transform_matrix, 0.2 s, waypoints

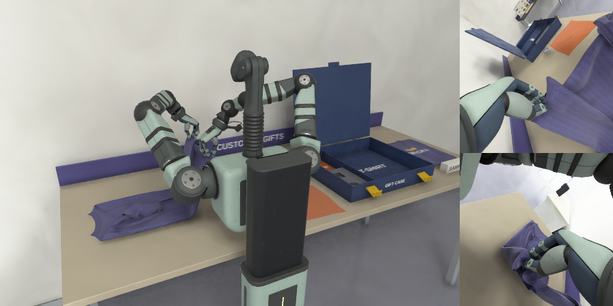R 332 45 260, 0 1 -100, 0 100 1, 2, tips 12 26 105, 18 40 105, 3 41 106, -10 39 103. L 545 41 259, -1 1 -100, 0 100 1, 2, tips 14 -30 105, 21 -45 105, 5 -45 105, -11 -41 103. Base. Camera -844 491 813, 84 -38 -40, -42 -91 -1
right matrix: -1.000 0.001 -0.004 0.332 0.001 1.000 0.012 0.045 0.004 0.012 -1.000 0.260; gripper: 0.002; thumb: 0.012 0.026 0.105; index: 0.018 0.040 0.105; middle: 0.003 0.041 0.106; ring: -0.010 0.039 0.103
left matrix: -1.000 0.004 -0.012 0.545 0.004 1.000 0.011 0.041 0.012 0.011 -1.000 0.259; gripper: 0.002; thumb: 0.014 -0.030 0.105; index: 0.021 -0.045 0.105; middle: 0.005 -0.045 0.105; ring: -0.011 -0.041 0.103
base: 0.000 0.000 0.000

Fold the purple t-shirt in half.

right matrix: -1.000 0.002 -0.004 0.333 0.002 1.000 0.016 0.048 0.004 0.016 -1.000 0.263; gripper: 0.000; thumb: 0.016 0.058 0.090; index: 0.016 0.022 0.095; middle: 0.005 0.029 0.100; ring: -0.010 0.038 0.102
left matrix: -1.000 0.005 -0.013 0.546 0.005 1.000 0.014 0.045 0.013 0.014 -1.000 0.261; gripper: 0.000; thumb: 0.017 -0.061 0.089; index: 0.016 -0.029 0.098; middle: 0.004 -0.036 0.101; ring: -0.011 -0.039 0.103
